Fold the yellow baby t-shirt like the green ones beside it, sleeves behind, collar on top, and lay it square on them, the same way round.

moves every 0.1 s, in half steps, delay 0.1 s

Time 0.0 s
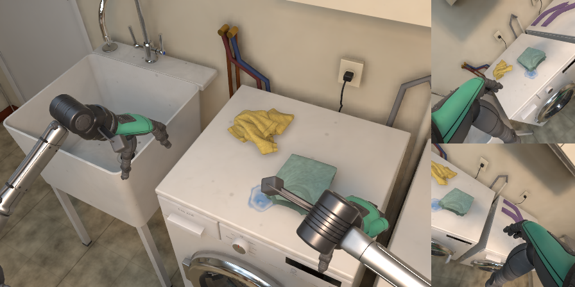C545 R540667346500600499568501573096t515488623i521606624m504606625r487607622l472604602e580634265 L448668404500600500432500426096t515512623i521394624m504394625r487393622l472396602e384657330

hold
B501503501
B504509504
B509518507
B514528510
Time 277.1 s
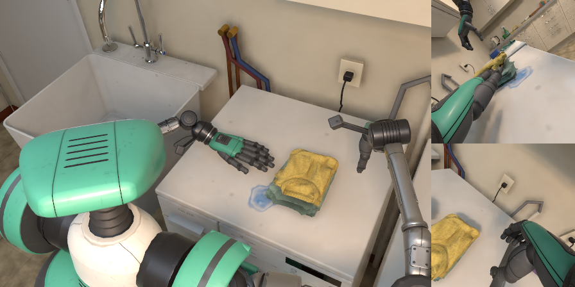C545 R572701424490599504537500593060t515509624i521584625m504584625r487585621l472587609e562667315 L499746456536591481419541543030t555396574i526357597m505347602r483356598l460377585e389713443

L502508495
L503510492
L503508492
L504504494
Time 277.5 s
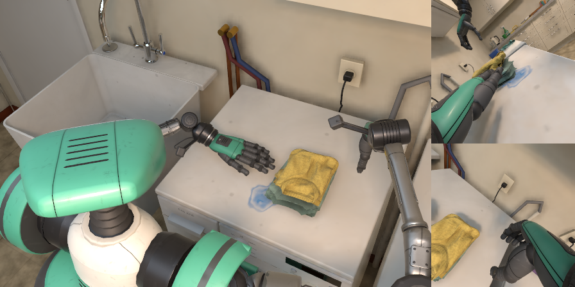C545 R572701424490599504537500593060t515509624i521584625m504584625r487585621l472587609e562667315 L500748455536591481419541543030t555396574i526357597m505347602r483356598l460377585e389714443

L504500494
L506498493
L508498493
L509500495
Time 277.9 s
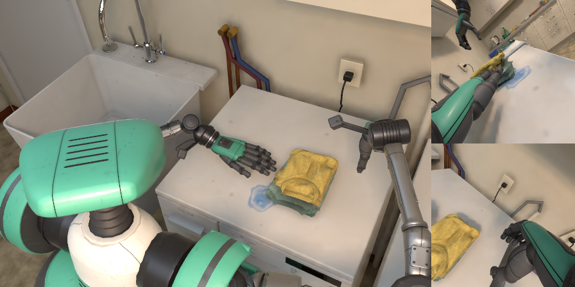C545 R572701424490599504537500593060t515509624i521584625m504584625r487585621l472587609e562667315 L501748453536591481419541543030t555396574i526357597m505347602r483356598l460377585e389714443

L509500495
L509500495
L509498495
L510498494
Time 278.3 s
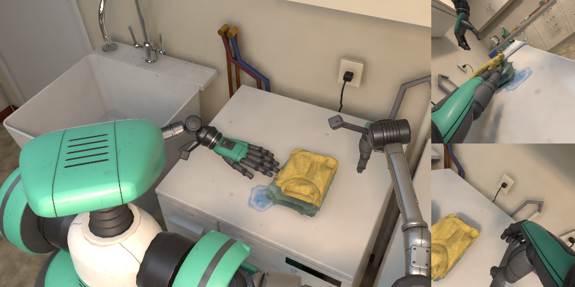C545 R572701424490599504537500593060t515509624i521584625m504584625r487585621l472587609e562667315 L503748452536591481419541543030t555396574i526357597m505347602r483356598l460377585e391715443

L512498493
L512498493
L511498496
L507500497
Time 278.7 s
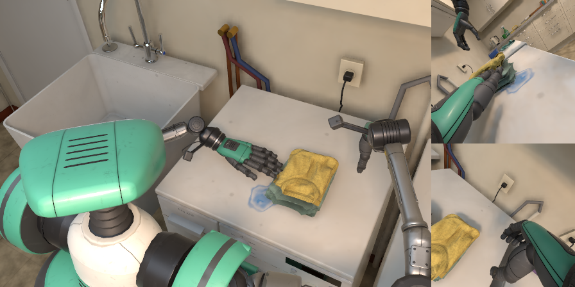C545 R572701423490599504537500593060t515509624i521584625m504584625r487585621l472587609e562667315 L505748451536591480419541543030t555396574i526357597m505347602r483356598l460377585e393715443

hold
hold
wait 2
L503498497
L506498493
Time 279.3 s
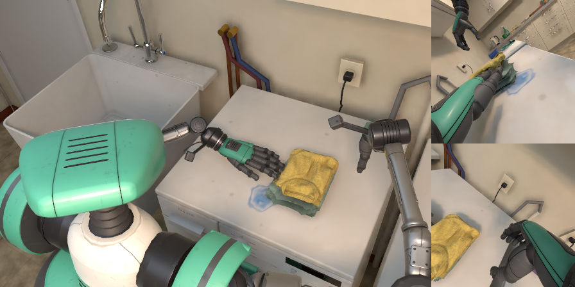C545 R572701424490599504537500593060t515509624i521584625m504584625r487585621l472587609e562667315 L506748451536591481419541543030t555396574i526357597m505347602r483356598l460377585e394715443

L508498493
hold
L503500497502500499500
hold
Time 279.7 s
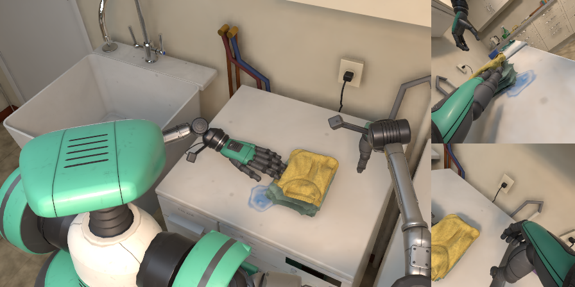C545 R572701423490599504537500593060t515509624i521584625m504584625r487585621l472587609e562667315 L508748449536591481419541543030t555396574i526357597m505347602r483356598l460377585e395715442

L498500501
L493498505
L488498507
L484498508
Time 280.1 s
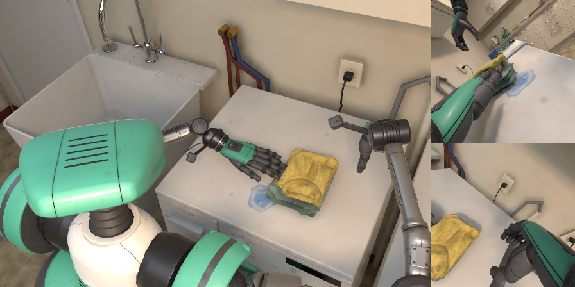C545 R572701423490599504537500593060t515509624i521584625m504584625r487585621l472587609e562667315 L507748450536591481420541543030t555396574i526357597m505347602r483356598l460377585e394715443

L482500509
L481500512
L481498512
L483498511
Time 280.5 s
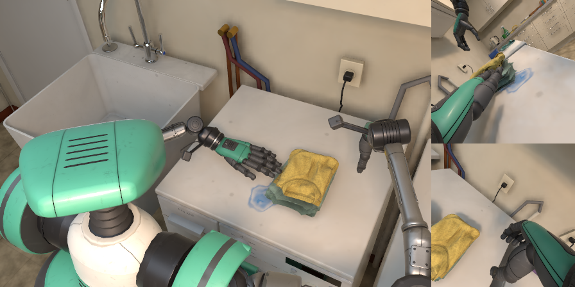C545 R572701423490599504537500593060t515509624i521584625m504584625r487585621l472587609e562667315 L503748452536591481420541543030t555396574i526357597m505347602r483356598l460377585e391715443

L485498510
L488496509
L493492505
L497490503
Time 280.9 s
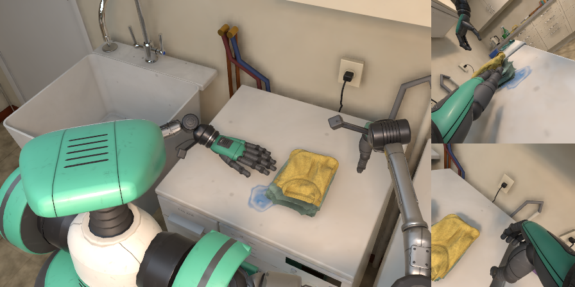C545 R572701424490599504537500593060t515509624i521584625m504584625r487585621l472587609e562667315 L500747454536591481420541543030t555396574i526357597m505347602r483356598l460377585e389714443

L497486503
L497480503
L500476504e497484510
L500474504
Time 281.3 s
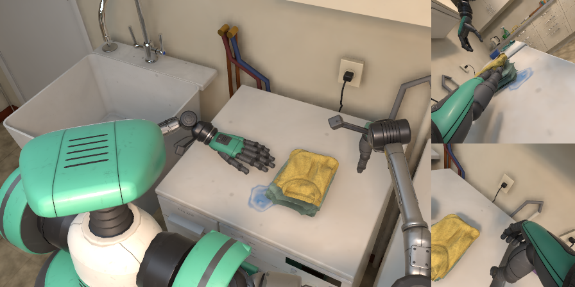C545 R572701424490599504537500593060t515509624i521584625m504584625r487585621l472587609e562667315 L500744455536591481420541543030t555396574i526357597m505347602r483356598l460377585e389714443

L500470504
L501472504
L503480501
L502492499
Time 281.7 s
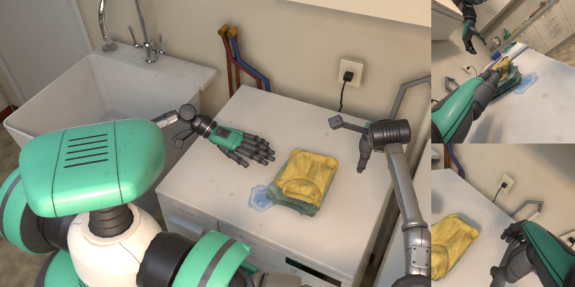C545 R572701423490599504537500593060t515509624i521584625m504584625r487585621l472587609e562667315 L500739456536591481419541543030t555396574i526357597m505347602r483356598l460377585e388711445

hold
hold
L520498492499500498500
L540496482497500497500
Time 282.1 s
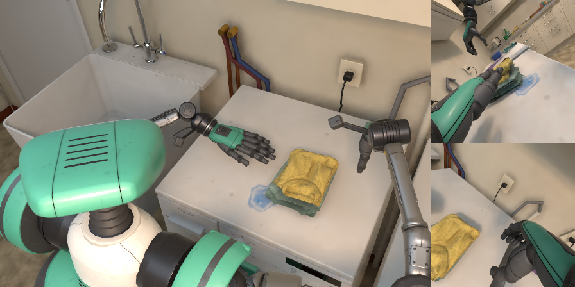C545 R572701424490599504537500593060t515509624i521584625m504584625r487585621l472587609e562667315 L501738455537591481420541543030t555396574i526357597m505347602r483356598l460377585e390710445

L548496479497500497500
L546496480498500494500
L542496481498500494500
L540498482496500495500
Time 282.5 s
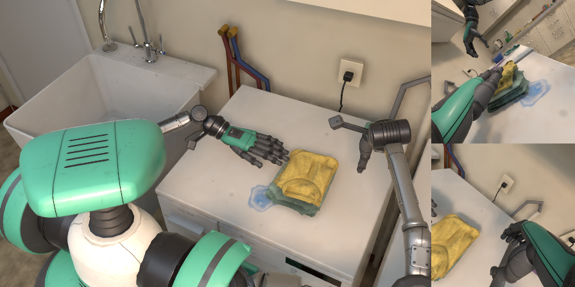C545 R573701423490599504537500593060t515509624i521584625m504584625r487585621l472587609e562667315 L512737451539589479421545542030t555396574i526357597m505347602r483356598l460377585e398712444

L540500482496500495500
L538500481498500494500
L536500482
L534500482
